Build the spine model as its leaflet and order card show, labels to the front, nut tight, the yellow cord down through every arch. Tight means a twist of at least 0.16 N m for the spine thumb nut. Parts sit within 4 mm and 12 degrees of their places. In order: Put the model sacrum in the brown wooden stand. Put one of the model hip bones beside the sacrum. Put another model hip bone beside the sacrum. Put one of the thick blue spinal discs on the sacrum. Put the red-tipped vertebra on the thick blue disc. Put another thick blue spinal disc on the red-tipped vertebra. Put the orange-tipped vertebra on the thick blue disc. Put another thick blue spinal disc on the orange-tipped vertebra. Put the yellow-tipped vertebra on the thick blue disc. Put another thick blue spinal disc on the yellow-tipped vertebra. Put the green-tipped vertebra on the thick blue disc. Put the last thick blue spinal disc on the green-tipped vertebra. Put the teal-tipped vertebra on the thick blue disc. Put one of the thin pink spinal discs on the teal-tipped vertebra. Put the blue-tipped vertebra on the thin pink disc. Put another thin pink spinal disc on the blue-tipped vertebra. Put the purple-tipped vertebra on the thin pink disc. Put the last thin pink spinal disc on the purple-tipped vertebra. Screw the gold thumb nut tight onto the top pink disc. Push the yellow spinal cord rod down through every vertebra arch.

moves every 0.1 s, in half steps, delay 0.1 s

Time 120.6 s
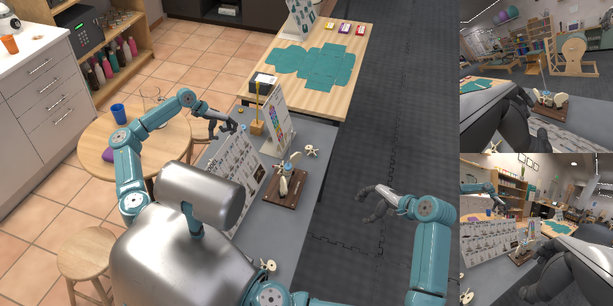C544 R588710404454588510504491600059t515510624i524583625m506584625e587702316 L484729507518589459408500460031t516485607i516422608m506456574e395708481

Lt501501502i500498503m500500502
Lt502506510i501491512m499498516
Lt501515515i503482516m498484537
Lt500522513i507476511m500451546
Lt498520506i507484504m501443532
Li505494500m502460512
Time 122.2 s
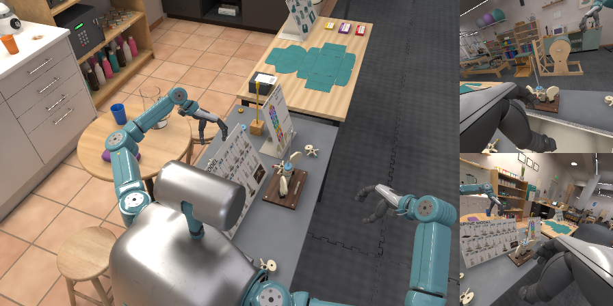C544 R588710404454588510504491600059t515510624i524583625m506584625e587702316 L470732508511589456403500477069t515496625i524412626m506411625e391710479

L436584503497538501500t500497501i500505500m500506500e496520495
L446606498497542501500t500501500i500499500m501500500
L457616492500544500500t500496500i500499500m500501500
L462622486500546500500t501493500i500501500m500502500
L467624481499546502500t501490500i500504500m500504500
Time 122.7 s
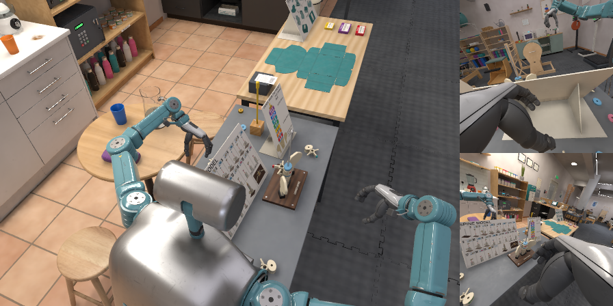C544 R588710404454588510504491600059t515510624i524583625m506584625e587702316 L453755508495589454401500512065t515494625i524414626m507414625e391717479

L470622481501542503500t500502500i500500499m500499500
L472614480502538501500t500504500i500498500e531538501
L474598481500530500500t499505499e527532501
L479576484500522500500
L486552488502514501500m500499500
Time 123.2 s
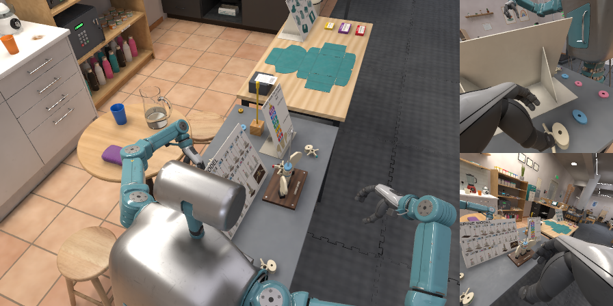C544 R588710404454588510504491600059t515510624i524583625m506584625e587702316 L444785504479588458411500546063t515492625i524414626m506415625e399728480

L491530491502506501500
L497518494
L497508496
L500504500
hold
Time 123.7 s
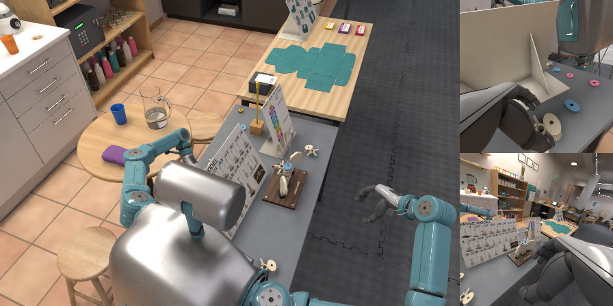C544 R588710404454588510504491600059t515510624i524583625m506584625e587702316 L442794501476588460414500552064t515492624i524414626m506414625e400732479

L500500500
hold
hold
L497514494500502500500
L492528486500504500500
L487536482
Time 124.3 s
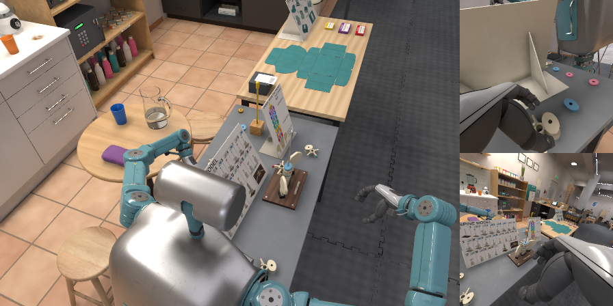C544 R588710404454588510504491600059t515510624i524583625m506584625e587702316 L441796500475588460415500552064t515493624i524414626m506414625e400732479

L487538482t500496500i500502500m500503500
L492530486t500491500i500507500m500509500
L497516494t500487500i500511500m500512500
Lt500489500i500511500m500511500
L500502500t500497500i500505500m500505500
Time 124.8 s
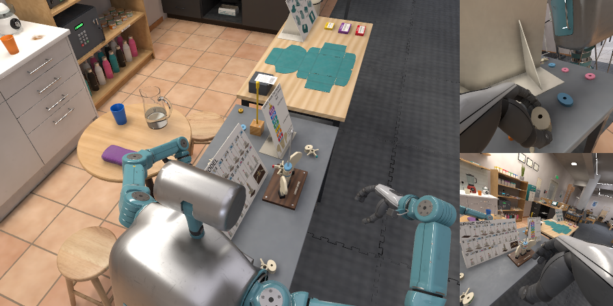C544 R588710404454588510504491600059t515510624i524583625m506584625e587702316 L439803497475588460415500553045t515483624i524423626m506423626e398735477

Lt501500500i500501499m500502499
Lt500494499i499503499m500503498
Lt501488498i499505499m500505498
Lt500486498m500506499
L500498500t500486498i500506499m500507499
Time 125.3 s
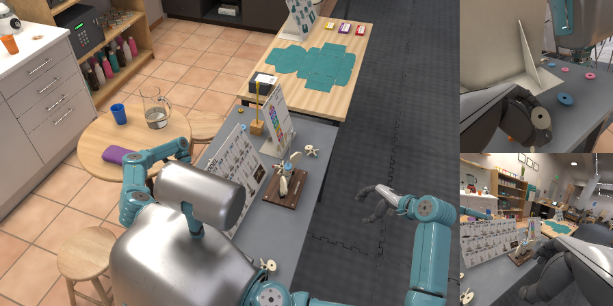C544 R588710404454588510504491600059t515510624i524583625m506584625e587702316 L439803497475588460415500553044t516483624i524424625m506424625e398735477

L500486500i500507499
L500470500m500508498
L502450501500498500500
L506436506498494499500
L517416514498484499500e481462505
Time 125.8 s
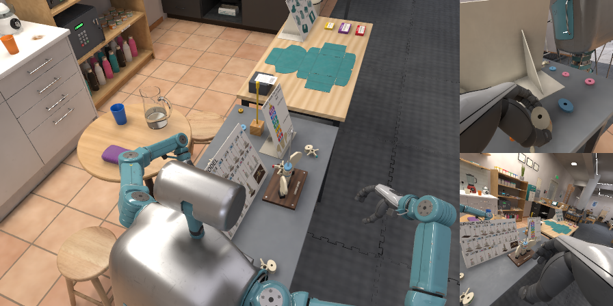C544 R588710404454588510504491600059t515510624i524583625m506584625e587702316 L439795497475588460415500552043t515483624i525425625m506425625e395733477

L528400523500474500500e483456506
L535388527500468500500e484458505
L538382530500464500500e489460503
L541380532498460499500e492462502
L547382531498460499500e498462503
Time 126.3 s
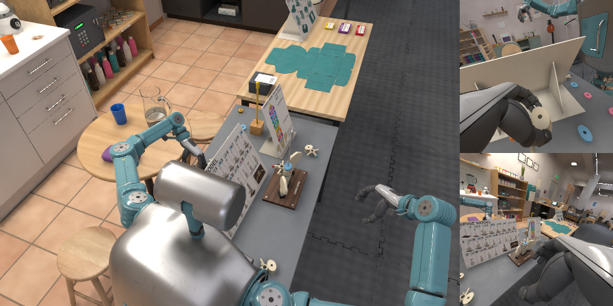C544 R588710404454588510504491600059t515510624i524583625m506584625e587702316 L448767504487588455404500528043t515483624i525425625m506425625e391722478

L553386528500460500500e503464504
L562388525500458500500e509466505
L569392520500458500500e517464507
L577398513500458500500
L587406508500458500500
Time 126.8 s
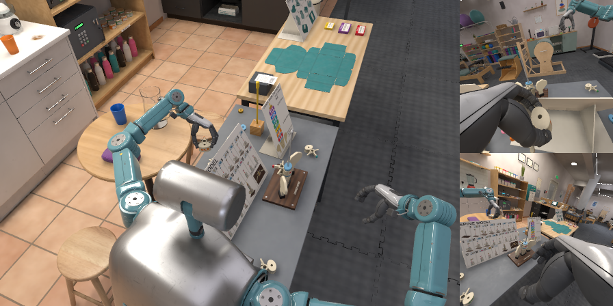C544 R588710404454588510504491600059t515510624i524583625m506584625e587702316 L467735511506588454401499486043t515483624i525425625m506425625e394710481

L596414505499458497500
L603422500501458498500
L609430494500458500500
L615440491500458500500e558458507
L619452491501458498500e564458504
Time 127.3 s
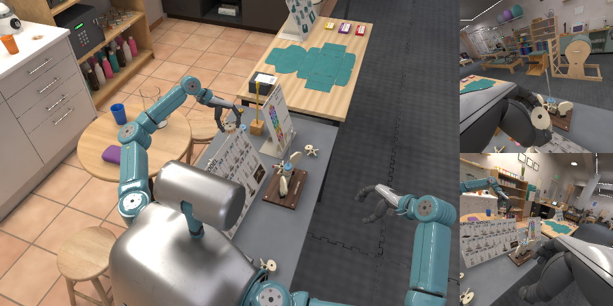C544 R588710404454588509504491600059t515510624i524583625m506584625e587702316 L492716511521588458411499454043t515483624i525425625m506425625e404703483

L624466491501456498500e575462501
L627476491501456498500e585460495
L628490489500454500500
L627502491500454500500
L619514493500458500500
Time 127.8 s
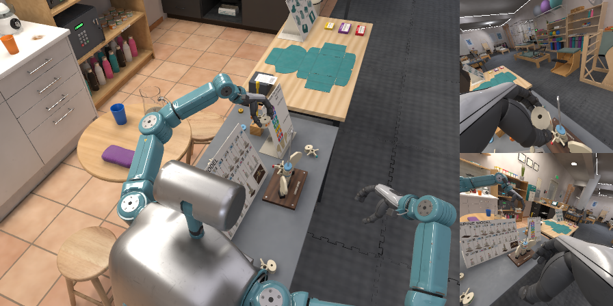C544 R588710404454588510504491600059t515510624i524583625m506584625e587702316 L526709509536588469437499423043t515483624i525425625m506425625e425692482

L604518494503464499500
L579518494503472499500
L557516497503480499500
L532514500500488500500
L515508502500494500500t502487498i498506500m500507499
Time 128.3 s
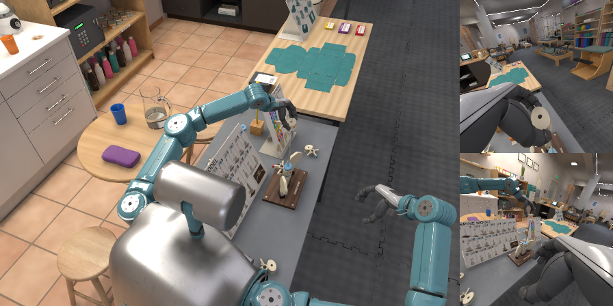C544 R588710404454588509504491600059t515510624i524583625m506584625e587702316 L549713507543588480459500409043t515483624i525425625m506425625e449690475

L503504502
hold
hold
L500500500
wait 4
L500500500502502505500
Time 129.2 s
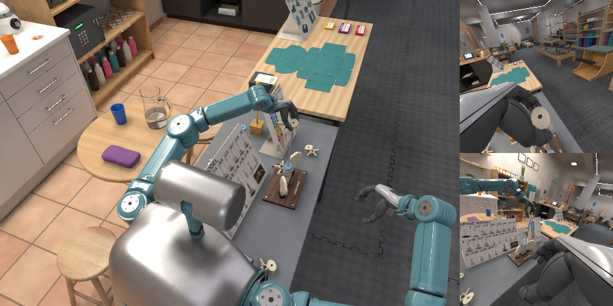C544 R588710404454588510504491600059t515510624i524583625m506584625e587702316 L549713508543588481460500408044t516483624i524425626m506425626e450690474

L502498501506510515500
L502500501506512515500
L502504501
L499510502t500487498i499507499
L500512500
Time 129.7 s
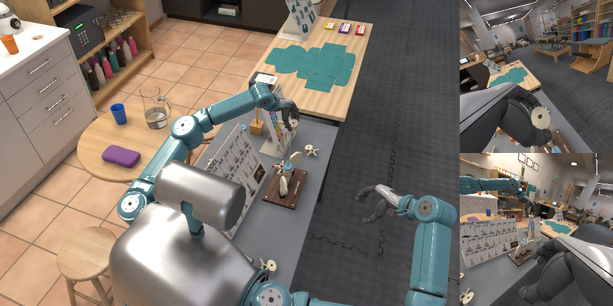C544 R588710404454588510504491600059t515510624i524583625m506584625e587702316 L549714508535592481455499411044t516483624i524425626m506425626e454689472

L500512500
L500510500
L500510500
L500510500
L500508500
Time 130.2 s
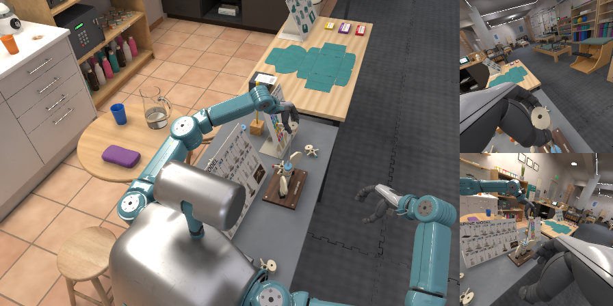C544 R588710404454588510504491600059t515510624i524583625m506584625e587702316 L549717508535592481455499411043t515483624i524425626m506425626e453691473

hold
hold
hold
L500514500
L500530500e490508506
L499558502e489520512
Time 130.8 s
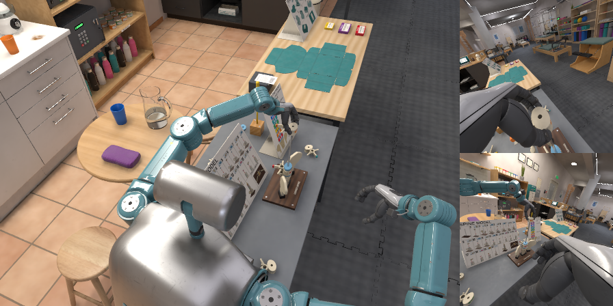C544 R588710404454588510504491600059t515510624i524583625m506584625e587702316 L549718508535592481455499411043t515483624i524425626m506425626e453692474

L499578502e485532515
L499600502t499487498
L500610500
L500616500
L499612502
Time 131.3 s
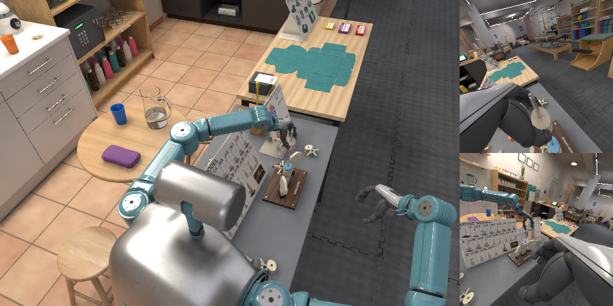C544 R588710404454588510504491600059t515510624i524583625m506584625e587702316 L549744508535592481455499411043t514483624i524425626m506425626e450704477

L499600502e502544501
L499584502
L500560500
L499540502t501490499i499504499m500505499
L499520502t500497500i500502500m500502500
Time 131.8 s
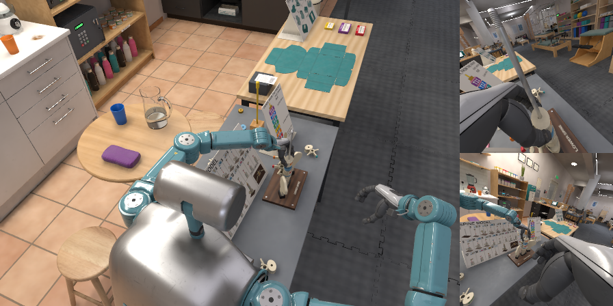C544 R588710404454588510504491600059t515510624i524583625m506584625e587702316 L549765508535592481455499411043t514483624i524425626m506425626e450713477

L499510502502500501500t500501500i500499500m500499500
Lt500501500i500499500m500499500
L500502500t500501500i500498500m500498500
Lt500502500i500497500m500497500
Lt500505500i500493500m500493500
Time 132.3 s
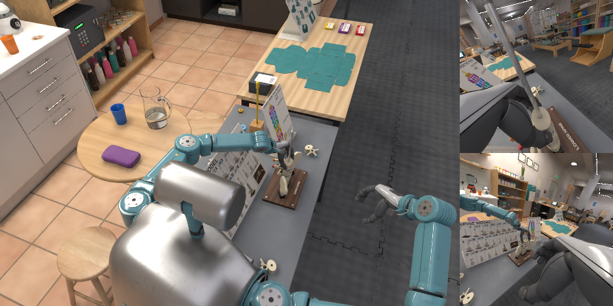C544 R588710404454588510504491600059t515510624i524583625m506584625e587702316 L549768508535592482455500411048t515486625i524423626m506423626e450715477

Lt500506500i500493500m500493500
Lt500503500
hold
L497492501
L493480505
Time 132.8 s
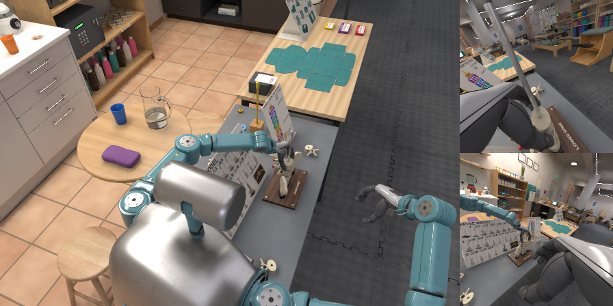C544 R588710404454588510504491600059t515510624i524583625m506584625e587702316 L549767508535592482454500411060t515491625i524416626m506416626e450714477

L482458508
L471438511500502500500
L452422512501506498500e444458522
L434416511498512499500e426454523
L425412511498516499500
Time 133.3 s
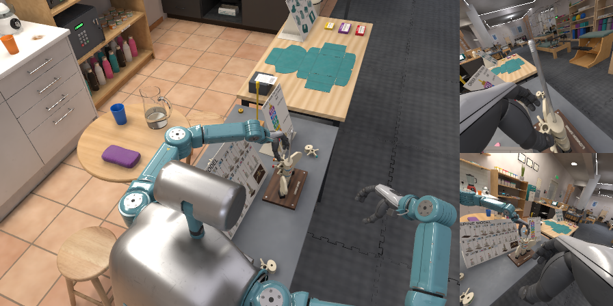C544 R588710404453588510504491600059t515510624i524583625m506584625e587702316 L539751511535592481451500413060t515491625i524416626m506416626e438706482

L426410509498518499500
L439418507498516499500
L452430508498514499500
L468450505498510499500
L477468503
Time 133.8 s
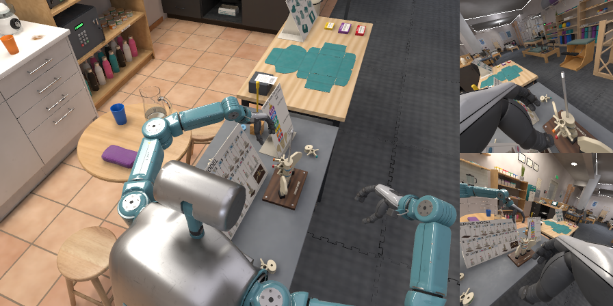C544 R588710404454588510504491600059t515510624i524583625m506584625e587702316 L525732513534591476441501419060t515491625i524416626m506416626e425700483

L488484500499502502500
L496494500
hold
L502500501
Lm500500499
Lt500501500i499498500m500502499
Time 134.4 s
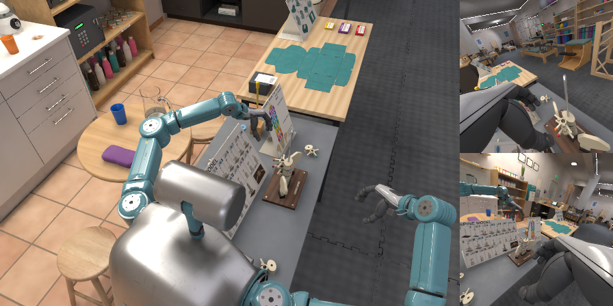C544 R588710404454588510504491600059t515510624i524583625m506584625e587702316 L522729513533591475440500420060t515491625i524416626m506416626e423699483

L500500500t500506501i497492501m499514495
Lt500514500i494485500m498530478
Lt500518499i494484498m499534461
Lt501515498i495488497m501524461
Li497494498
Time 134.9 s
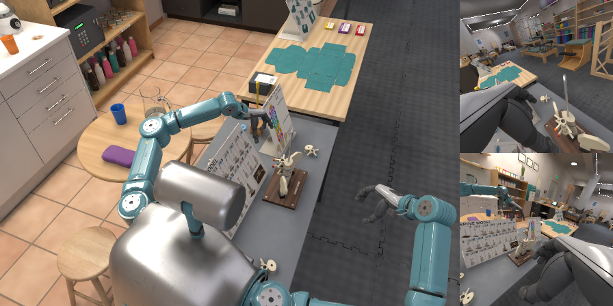C544 R588710404454588510504491600059t515510624i524583625m506584625e587702316 L523729513533591475440500420067t515507624i518399625m505451594e423699483

hold
Lm501501494
Lt500495501i500501500
Lt500489501i500506501
L500498500t500486501i500511502
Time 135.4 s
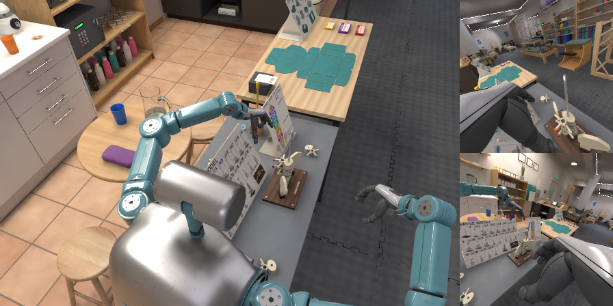C544 R588710404454588510504491600059t515510624i524583625m506584625e587702316 L523729513533591475440500420068t516509624i516396624m506457575e423699483

Lt500488497i500514498
L500498500t499489491i499514493
Lt500487483i499512487
Li501511485
Lt501491491i502510490
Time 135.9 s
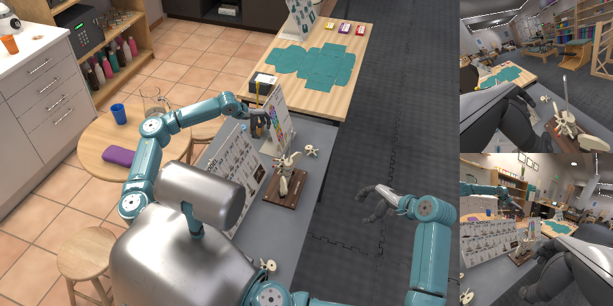C544 R588710404454588510504491600059t515510624i524583625m506584625e587702316 L522729513533591475440500420034t516487612i515418615m507457575e423699483

Lt499499499i500501500m500500499 B499499504
Lt500500499i500499499 B498494514
Lt500498499i500502498 B497488527
Lt501496498i501507496m500500499 B495482541
Lt500499499i500499499m500499500 B493478553
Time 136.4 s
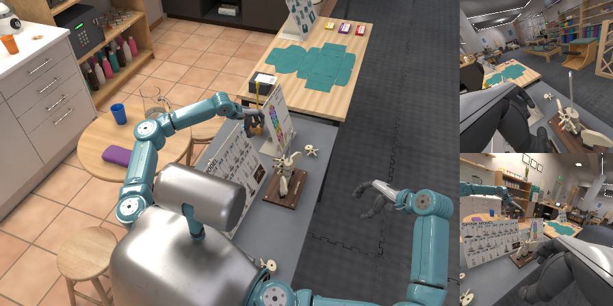C544 R587710409453588507498491600059t515510624i524583625m506584625e590702320 L515729514534591477444500417026t516482607i516425608m507457574e419699480

Lt500499500i500501500 B492474562
Lt500498500i500502500m500500499 B492471568
Lt500499500i500501500m499500500 B492470570
Lt500499500i500501500 B492470570
Li500499500m500500501 B492472567
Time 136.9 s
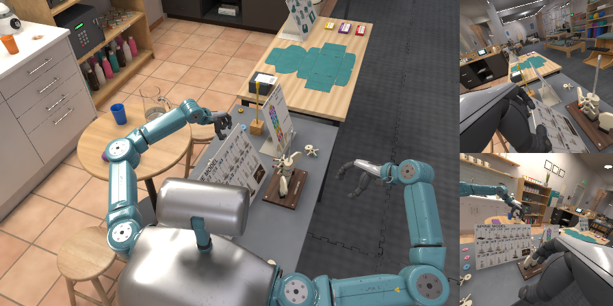C544 R579710429453588495473491596059t515510624i524583625m506584625e604702342 L484729512539591486467500406023t516479606i517427607m506456574e400699457

B493475560
Lt500501500 B494479551
B495484539
B496489526
B498495512
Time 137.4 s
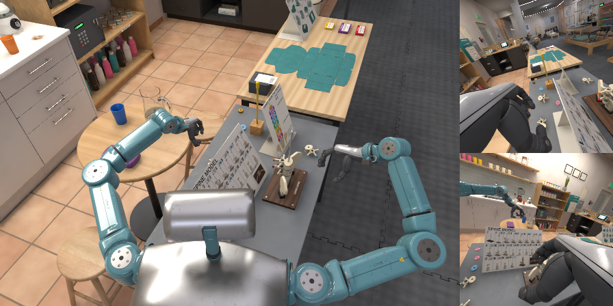C544 R570710443455588485455491589059t515510624i524583625m506584625e611702365 L460729506541591494486500401023t516480606i517427607m506456574e388699433

hold
hold
hold
hold
L494512494500502500500
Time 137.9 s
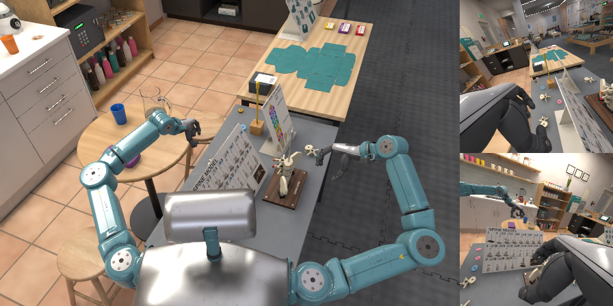C544 R569710443455588485454491588059t515510624i524583625m506584625e612702367 L458729505541591494487500401024t516480606i517427607m506456574e387699430

L486530488500504500500
L473558478500508500500
L463580468499512497500
L455600461499514497500
L448610457499516497500e444548462
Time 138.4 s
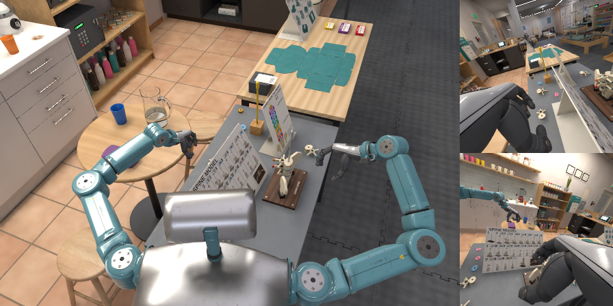C544 R569710443455588485454491588059t515510624i524583625m506584625e612702367 L452742500541591492481500402024t516480606i517427607m506456574e379705427

L447614455500518500500e449544460
L447614455498518499500e454546458
L447616455498518499500e462548461
L447616455499516497500e469544462
L454612456499516497500
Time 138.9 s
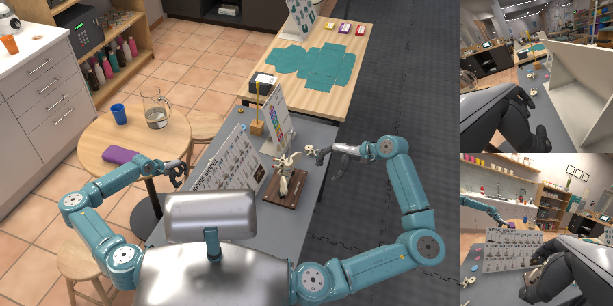C544 R569710443455588485454491588059t515510624i524583625m506584625e612702367 L438773487540590485465500406024t516480606i517427607m506456574e367718417

L459606459498514499500
L474590469500510500500
L488568477500508500500
L499546486
L504528493
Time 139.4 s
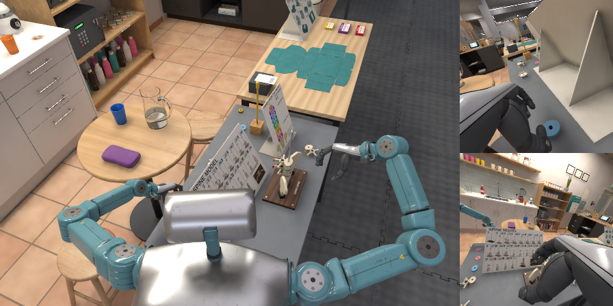C544 R569710443455588485454491588059t515510624i524583625m506584625e612702367 L431796478539590480456500410024t516480606i517427607m506456574e363728410

L505514496
L504506497
hold
hold
hold
L504514497
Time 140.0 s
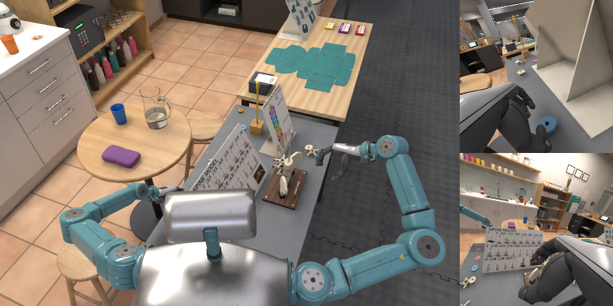C544 R569710443455588485454491588059t515510624i524583625m506584625e612702367 L431799478539590480456500410024t516480606i517427607m506456574e364730410

L509528496500498500500
L516540493
L518540492t501497500i500502500e513514510
L513532493t502491500i501508501
L505516498t501488500i501511501
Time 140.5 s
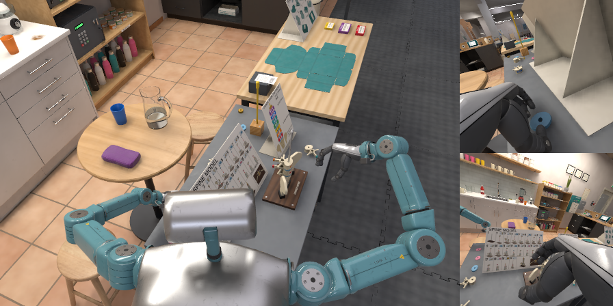C544 R569710443455588485454491588059t515510624i524583625m506584625e612702367 L434807476539590481456500410023t516479606i517427607m506456574e366733412

L504506497t500494500i500503500
Lt499500499i500501498m500500499
L501504498500500500500t500498498i501503497m500500497
Lt500498498i501504498
Lt500495498i501506498m500500497
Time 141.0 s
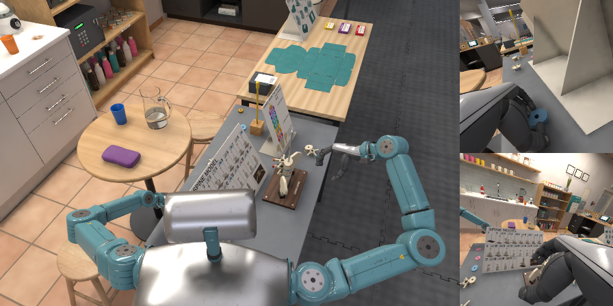C544 R569710443455588485454491588059t515510624i524583625m506584625e612702367 L435808476540590481457500410016t517475606i517431607m506456573e367734412

Lm500500497
L500500500m500500497
L500488500m500500497
L500468500m500500497
L502436501
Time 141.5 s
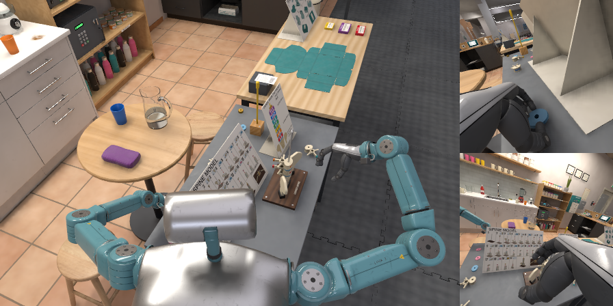C544 R569710443455588485454491588059t515510624i524583625m506584625e612702367 L435808476539590481457500410016t517475606i517431607m506456568e367733412

L502406501m500500497
L504384500e475444491
L504372500500498500500e478442490
L505368498m500499498e483448490
L505368498498498499500e486454492
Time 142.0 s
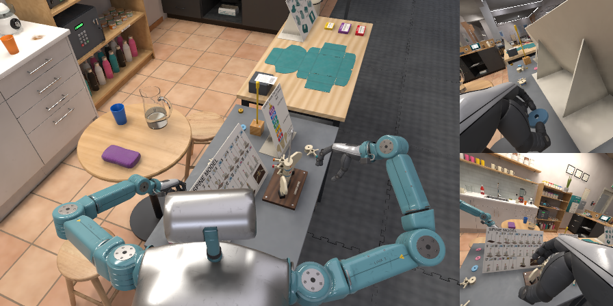C544 R569710443455588485454491588059t515510624i524583625m506584625e612702367 L436783476540590482457500410016t517475606i517431607m506456564e361721410

L507368499498498499500e491460495
L507368499e499458502
L507366499
L507368499500498500500
L510370499
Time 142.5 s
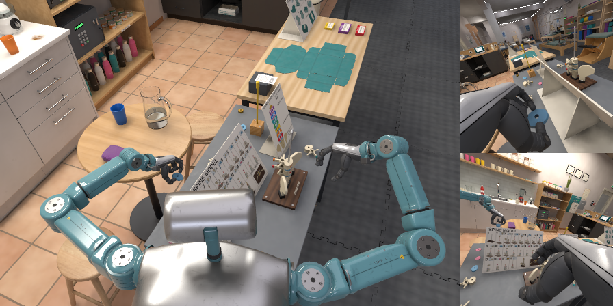C544 R569710443455588485454491588059t515510624i524583625m506584625e612702367 L437747476540590482459500409017t517475606i517431607m506455563e359710409

L510374499
L508390498500498500500e516458513
L507412499e515460511
L505440498
L503464499
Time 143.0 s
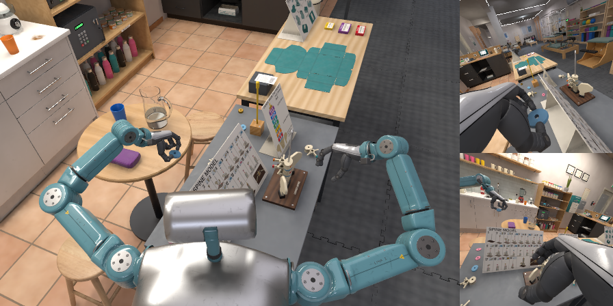C544 R569710443455588485454491588059t515510624i524583625m506584625e612702367 L440717475540590483461500408017t517475606i517431607m506455563e363699412

L500482500
hold
hold
hold
B499497502
B494489508
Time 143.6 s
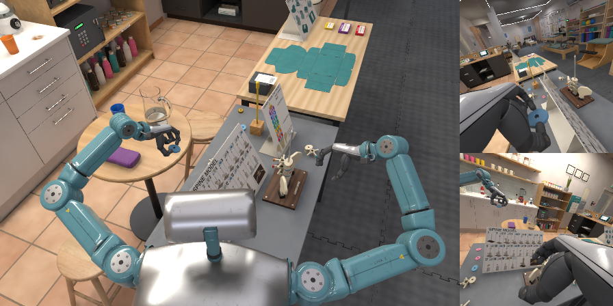C544 R569710443455588485454491588059t515510624i524583625m506584625e612702367 L440712475540590483461500408017t517475606i517431607m506455563e364697413

L503500499 B488478517
B482466525
B477457531
B474451536
B473447539
